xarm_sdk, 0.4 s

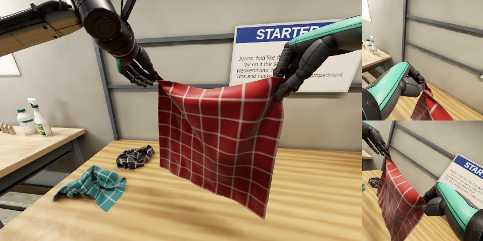R 465 -146 1276, 29 28 -91, 89 26 37, 0, tips 13 40 125, 19 53 126, 3 51 126, -12 47 122, -28 49 109. L 573 149 1308, 64 -44 -63, -65 -75 -13, 0, tips 10 -47 121, 17 -55 126, 3 -54 126, -13 -47 121, -28 -49 109. Base. Head 8 12. Camera 161 13 1317, 93 14 -35, 14 -99 -2
right.set_servo_cartesian([465.4, -146.4, 1276.4, 158.2, -10.2, 110.1])
right.set_gripper_position(0)
right.move_thumb(12.6, 40.3, 125.2)
right.move_index(18.9, 53.1, 126.3)
right.move_middle(3.2, 51.1, 126.1)
right.move_ring(-12.3, 46.9, 121.7)
right.move_little(-27.6, 48.9, 109.5)
left.set_servo_cartesian([573.0, 149.5, 1308.2, -168.0, -49.8, -50.2])
left.set_gripper_position(0)
left.move_thumb(10.3, -46.9, 121.4)
left.move_index(16.8, -54.7, 126.2)
left.move_middle(3.0, -54.3, 125.5)
left.move_ring(-12.6, -47.4, 121.5)
left.move_little(-28.0, -49.1, 108.8)
base.move(0.0, 0.0, 0.0)
head.move(7.9, 12.0)

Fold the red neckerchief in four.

right.set_servo_cartesian([464.9, -149.3, 1288.5, 158.4, -7.9, 110.7])
right.move_thumb(18.4, 72.3, 110.8)
right.move_index(19.6, 34.4, 118.7)
right.move_middle(4.5, 42.5, 121.4)
right.move_ring(-12.2, 47.2, 121.7)
right.move_little(-27.5, 48.8, 109.5)
left.set_servo_cartesian([573.4, 151.2, 1300.4, -170.0, -50.9, -48.1])
left.move_thumb(18.3, -66.4, 111.9)
left.move_index(19.2, -36.4, 118.9)
left.move_middle(4.5, -47.1, 121.7)
left.move_ring(-12.6, -47.7, 121.5)
left.move_little(-28.0, -49.5, 108.8)
base.move(0.0, 0.1, 0.0)
head.move(7.9, 12.2)
